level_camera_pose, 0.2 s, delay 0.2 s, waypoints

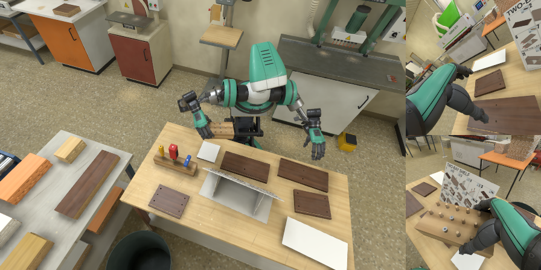R 77 914 732, 57 82 2, 3 0 -100, 85, tips 15 -6 124, 21 93 125, 4 94 126, -12 94 122, -29 106 101. L 639 978 632, 1 94 -34, -3 34 94, 96, tips 15 12 123, 21 -106 124, 4 -106 125, -13 -107 122, -28 -104 102. Base. Camera 1209, 2 80 60, 100 -3 0
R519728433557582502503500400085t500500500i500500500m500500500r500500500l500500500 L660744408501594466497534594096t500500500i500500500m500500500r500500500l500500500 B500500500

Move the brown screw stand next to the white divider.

R519728433557582502503500400070t499561493i499466496m500481497r500492500l502496502 L660745408 B505524429
